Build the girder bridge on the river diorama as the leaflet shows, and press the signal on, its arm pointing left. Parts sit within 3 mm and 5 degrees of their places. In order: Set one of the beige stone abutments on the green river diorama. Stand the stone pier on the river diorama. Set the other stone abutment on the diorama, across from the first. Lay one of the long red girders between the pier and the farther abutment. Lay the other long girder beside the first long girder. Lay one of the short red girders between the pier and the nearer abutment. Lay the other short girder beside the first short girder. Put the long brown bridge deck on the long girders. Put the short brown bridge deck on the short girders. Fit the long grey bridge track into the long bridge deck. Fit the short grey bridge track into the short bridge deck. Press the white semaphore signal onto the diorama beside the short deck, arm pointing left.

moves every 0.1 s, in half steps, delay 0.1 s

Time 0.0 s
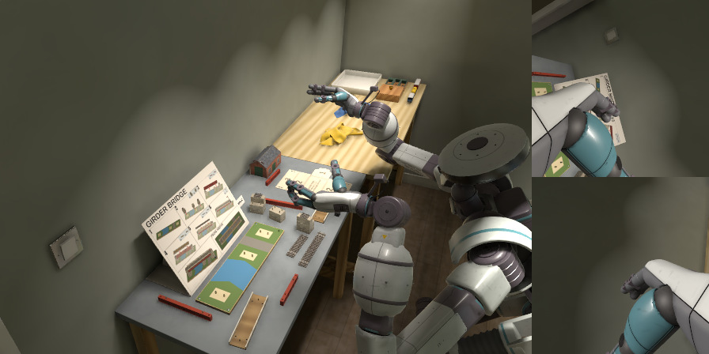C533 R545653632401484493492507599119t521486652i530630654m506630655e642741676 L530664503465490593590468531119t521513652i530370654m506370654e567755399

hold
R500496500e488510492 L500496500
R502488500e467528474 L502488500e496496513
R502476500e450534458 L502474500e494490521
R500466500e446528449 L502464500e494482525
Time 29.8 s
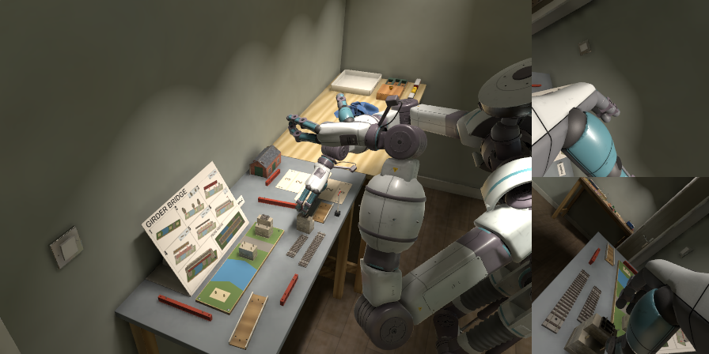C533 R536743569467594491453475415048t521524653i529592654m505592654e649693671 L531613503465490593590468530119t521514652i530370654m506370654e569716420

hold
R500514500t500498500i500502500m501502500
R500534500t500495500i500506500m501505500
R502558500t500495500
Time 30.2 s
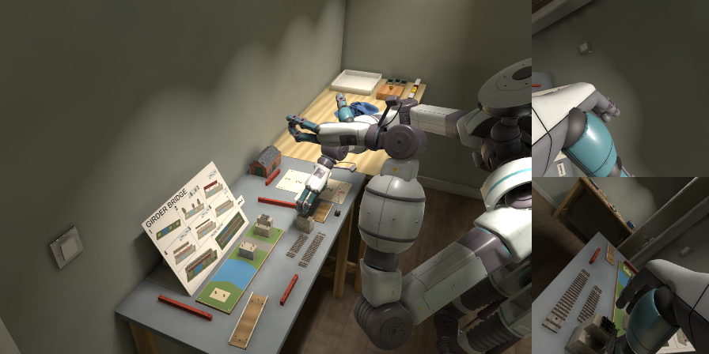C533 R536743569467594491453475415049t521523653i529593654m505593654e649693671 L531613503465490593590468530119t521514652i530370654m506370654e569716420

R502570500
R502568500
R500554500e499516496
R500536500
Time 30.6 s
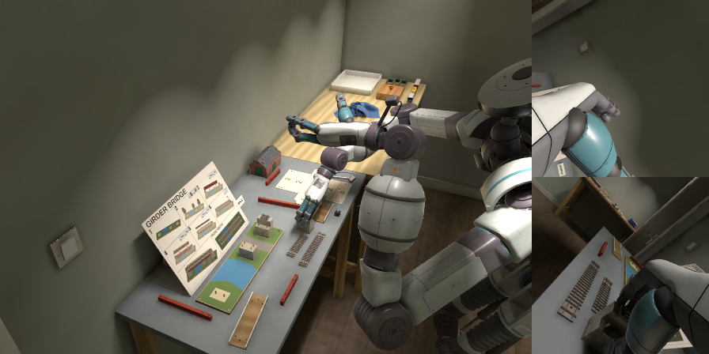C533 R536756569467594491453475415058t521519653i529598654m506597654e650699670 L530613503465490593590468530119t521514652i530370654m506370654e569716420

R500526500
hold
hold
R500500500
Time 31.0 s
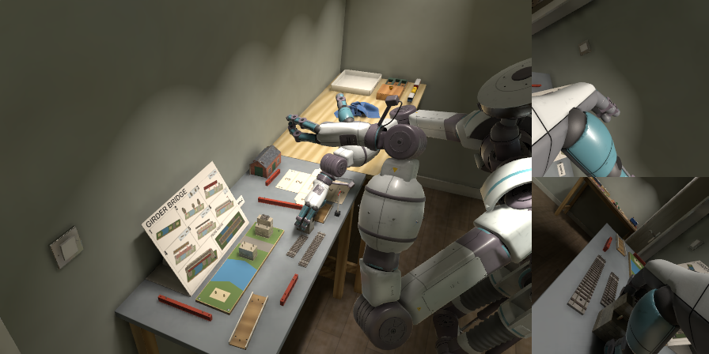C533 R536762569467594491453475415058t521519653i529598654m506597654e649700669 L530613503465490593590468530119t521514652i530370654m506370654e569715420

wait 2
Rt500505500i500497500m500497500
Rt500506500i500495500m500495500
Rt500506500
Rt500504500i500495500m500495500
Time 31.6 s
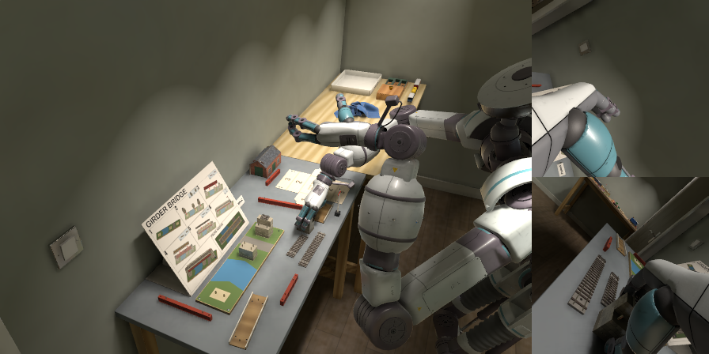C533 R536762569467594491453475415053t521522653i529596655m506595654e649701669 L530613503465490593590468530119t521514652i530370654m506370654e569716420

Rt500503500i500495500m500495500
Rt500503500i500495500m500495500
Rt500499500i500495500m500495500
Rt500498500i500495500m500499500
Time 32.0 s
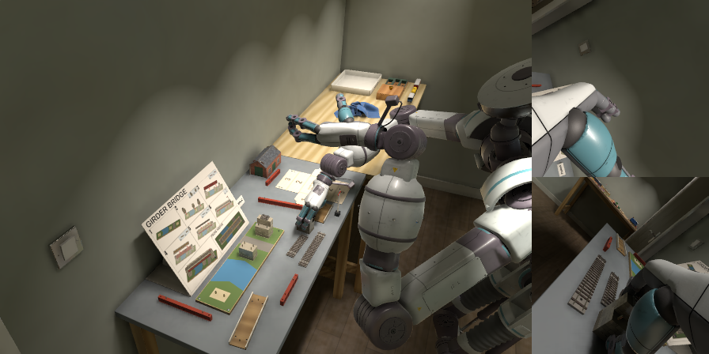C533 R536762569467594491453475415043t522526653i529589654m506589654e649701669 L530613503465490593590468530119t521514652i530370654m506370654e569716420

Ri500495500
Rt500503500i500499500m500499500
Rt501511499i500497499m500497499
Rt501517497i500493498m500495498
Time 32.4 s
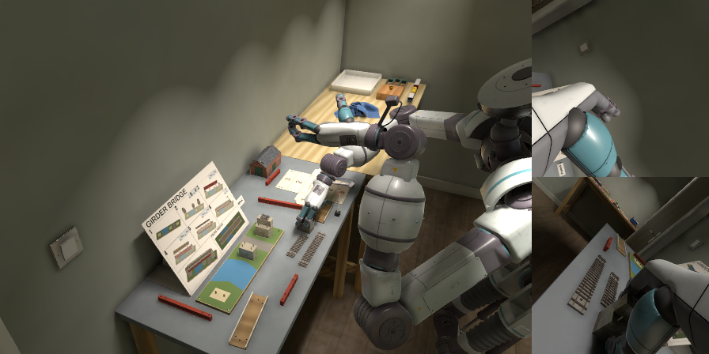C533 R536762569467594491453475415042t521524653i529585655m506588654e649700669 L530613503465490593590468530119t521514652i530370654m506370654e569716420

R500496500t501517497i500491498m500494499
R500488500t501517497i500489498m500493499
R500480500
R500474500m500493498
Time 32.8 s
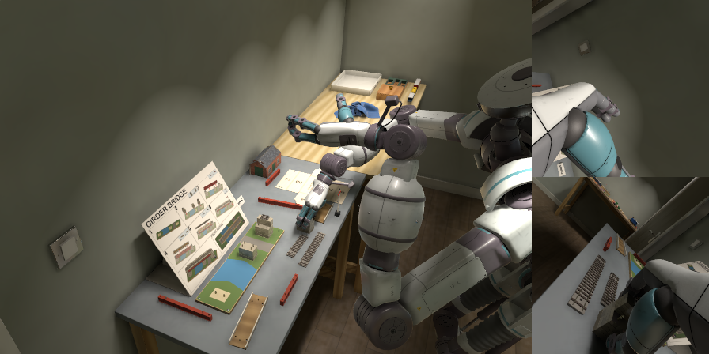C533 R536761569467594491453475415038t522527653i530585654m506587655e649700669 L530613503465490593590468530119t521514652i530370654m506370654e569716420

R500472500m500494498
R500472500
R500478500
R500488500
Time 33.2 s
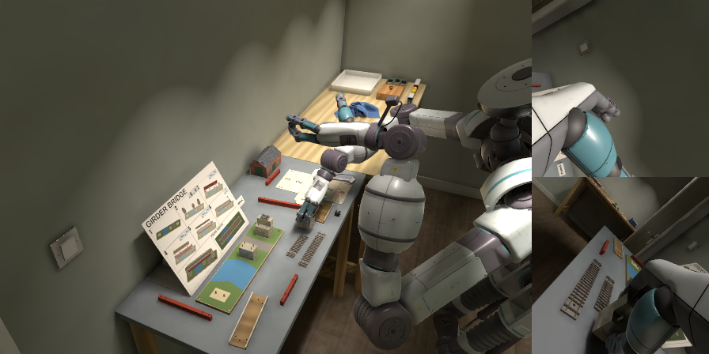C533 R536756569467594491453476415038t522527653i530585655m506586655e649698670 L530613503465490593590468530119t521514652i530370654m506370654e569716420

hold
hold
R498484498
R495466493
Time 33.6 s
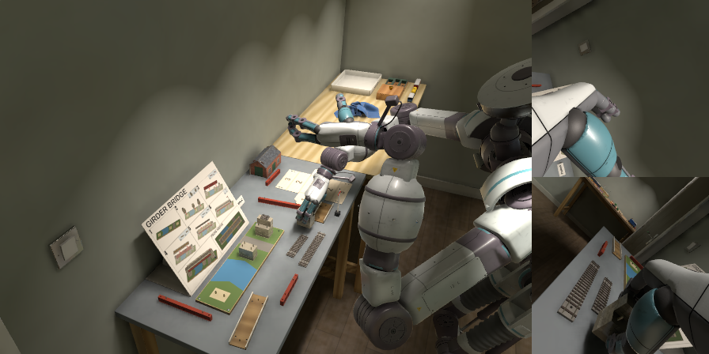C533 R536755569467594491453475415038t522527653i530585655m506586655e649698670 L530613503465490593590468530119t521514652i530370654m506370654e569716420

R480446477
R464438458
R444442437500498500500e422486463
R431456423e410492451
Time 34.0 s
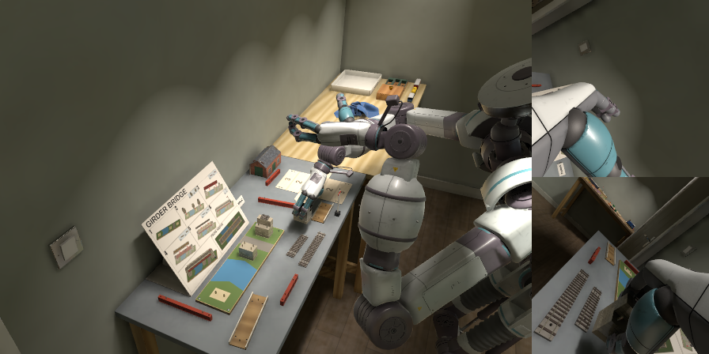C533 R531744564467594491453475415038t522527653i530585655m506586655e644696668 L531613503465490593590468530119t521514652i530370654m506370654e569716420

R424472418502498500500e404498440
R426484416502498500500e407504434
R425490414500496502500e412506429
R425496414e415506426
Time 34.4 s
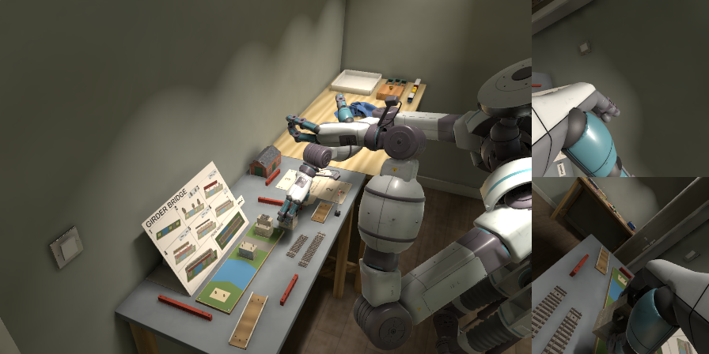C533 R516739547468594491454477414038t522527653i530585655m506586655e625695657 L530613503465490593590468530119t521514652i530370654m506370654e569716420

R424502416500496502500
R424506416
R424506416500496502500
R425510414e431502409
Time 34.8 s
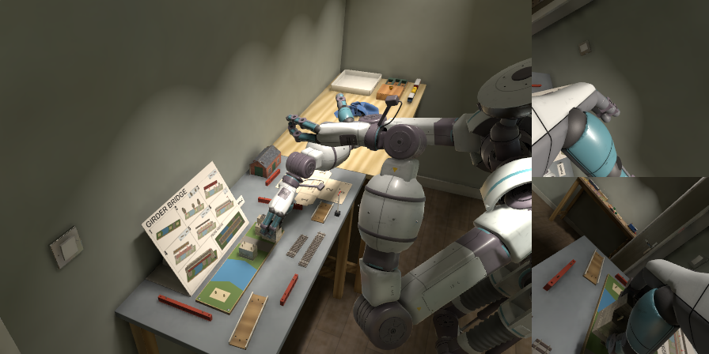C533 R500739530468594491457476413038t522527653i530585655m506586655e608696641 L530613503465490593590468530119t521514652i530370654m506370654e569715420

R426514416500496502500
R424514416
R426520416500498502500
R426522416500498502500
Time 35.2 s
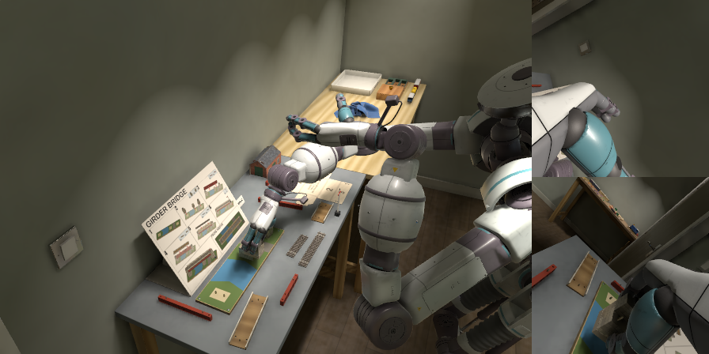C533 R484742513468594490459477412038t522527653i530585655m506586655e595697621 L530613503465490593590468531119t521514652i530370654m506370654e569715420

R426524418500496502500e453502385
R426526420e457498378
R431528425503498504500
R441530431
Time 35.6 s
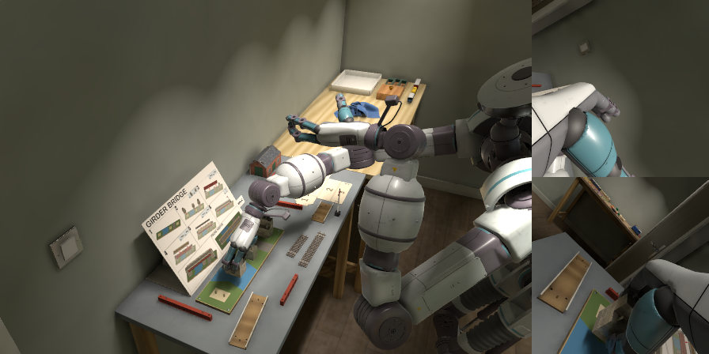C533 R469747496469594489461477411038t522527653i530585655m506586655e585698597 L530613503465490593590468530119t521514652i530370654m506370654e569715420

R452530446e480494400
R462526458500500502500e485484417
R471522473e489482441
R483522483e492488459
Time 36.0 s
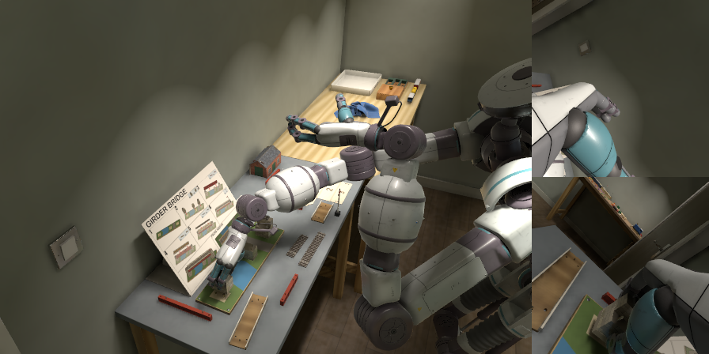C533 R461752486468594490462478410038t522527653i530585655m506586655e580697576 L530613503465490593590468530119t521514652i530370654m506370654e569715420

R491514494e497494482
Re499496496
hold
hold
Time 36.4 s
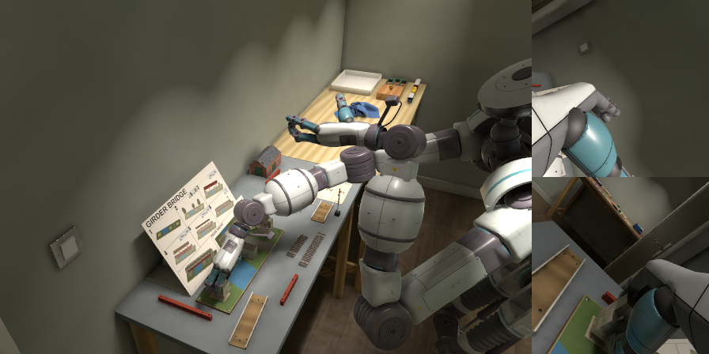C533 R458755484468594490462477410038t522527653i530585655m506586655e579695570 L530613503465490593590468530119t521514652i530370654m506370654e569716420

hold
R500504500
R498508500500502500500
R500512500
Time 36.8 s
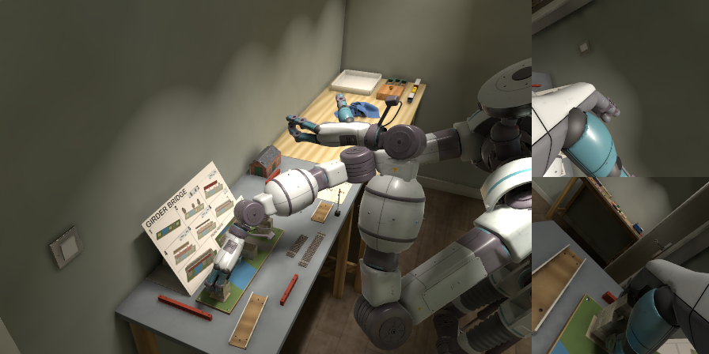C533 R458755484468594490462477410038t522527653i530585655m506586655e579695570 L530613503465490593590468530119t521514652i530370654m506370654e569716420

R500512500t500517496i500491498
R500514500
R500516500
hold
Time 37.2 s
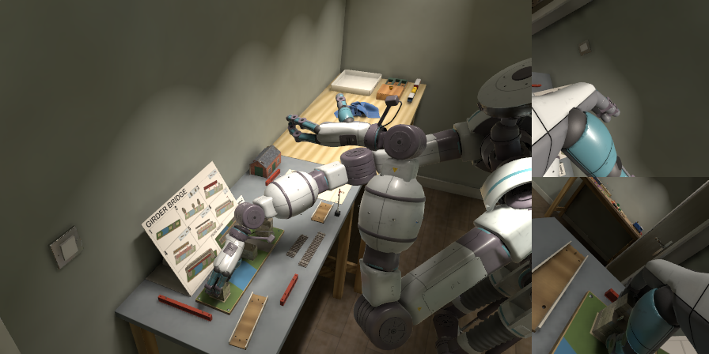C533 R458758484468594490461477411038t522527653i530585655m506586655e579696569 L530613503465490593590468530119t521514652i530370654m506370654e569716420

R500504500
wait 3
Rt500509499i500495499m500497499
Rt501500500i500499500m500499500
Rt500499500i500501500m500501500
R500500500
Rt500499500i500501500m500501500
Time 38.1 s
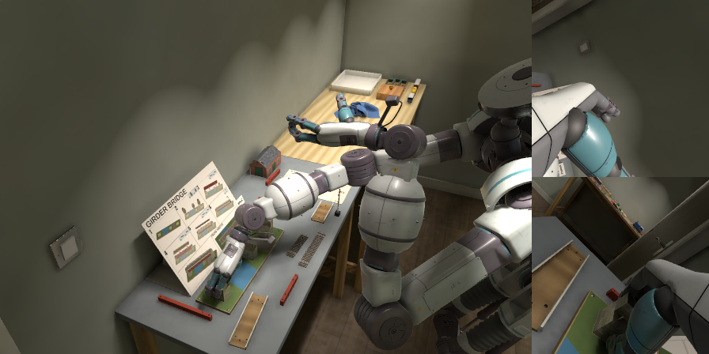C533 R458759484467594490461477411040t521526653i530586655m506587655e580697568 L531613503465490593590468530119t521514652i530370654m506370654e569716420

R500496500i500501500m500501500
R500482500t500495500i500505500m500506500
R500464500t500492500i500510500m500509500
R500446500t500494500i500508500m500507500e493468519
R500440500t501498500e491462520
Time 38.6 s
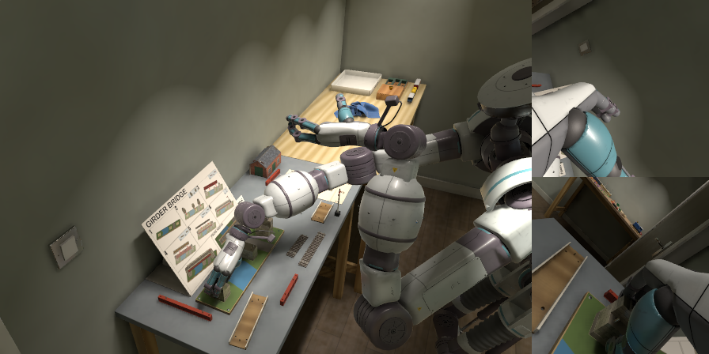C533 R458756484467594490461477411051t521521653i530591655m506593655e579696570 L530613503465490593590468530119t521514652i530370654m506370654e569716420

R500444500t501501500e493466518
R500454500e496476511
R500474500t500501500e499486506
hold
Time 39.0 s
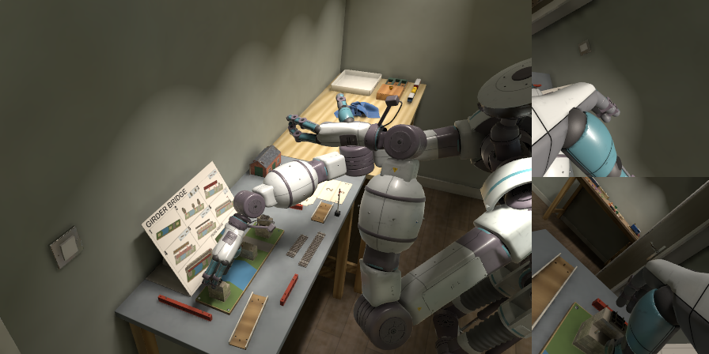C533 R458745484467594491461477411057t521519653i530596655m506596655e578689573 L531613503465490593590468530119t521514652i530370654m506370654e569716420

R500502500
hold
hold
R503488504t500504500i500496500m500496500
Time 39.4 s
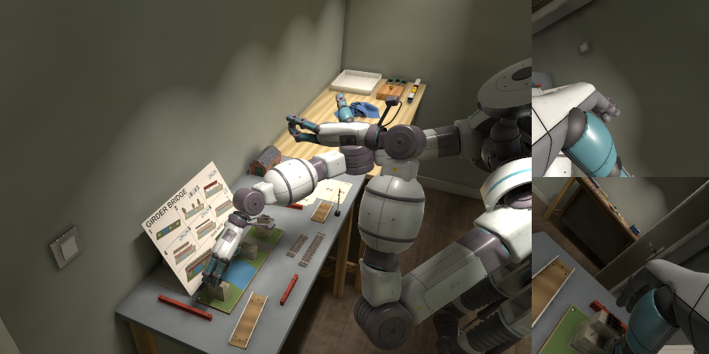C533 R458743484468594490461477411056t521519653i530596655m506596655e578688573 L530613503465490593590468530119t521514652i530370654m506370654e569716420

R504474511500502500500t500507500i500492500m500492500
R510464533498508500500t500510500i500490500m500489500
R518466556494514501500t500511500i500489500m500489500
R526474577490526502500t500510500i500494500m500494500
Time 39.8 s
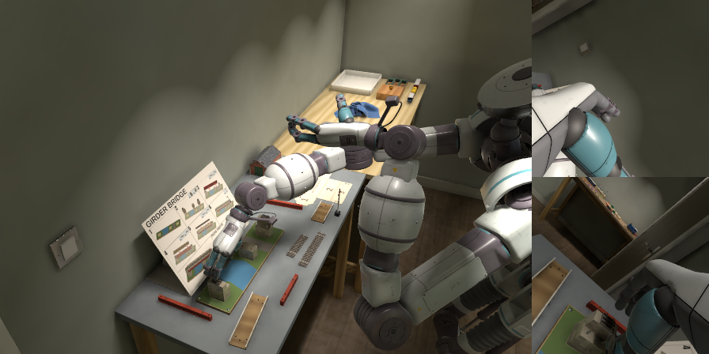C533 R459739486467594491459477412043t522526653i530589655m506589655e578686579 L530613503465490593590468530119t521514652i530370654m506370654e569716420

R532482586486534503500t500504500i500494500m500494500e530496629
R533488583483540505500t500503500i500496500e536508621
R530492576483540505500t500500499i500498499m500499499e541524602
R529492570483540505500t500506499i500495499m500497499
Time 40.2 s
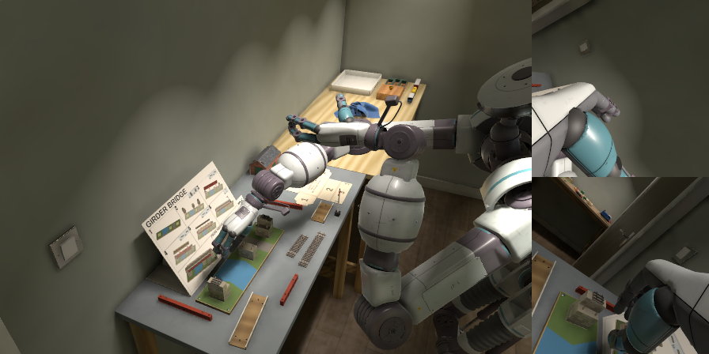C533 R466735504462592491439467428026t522534653i530580655m506580655e583685603 L531613503465490593590468530119t521514652i530370654m506370654e569716420

R530496574482546501500t500502500i500499500m500499500
R532500586479554498500t500502500i500498500m500499500
R531498592477562498500t500507498i500495499m500497499
R531500594477564498500t500500501i500501500m500501500e549578536
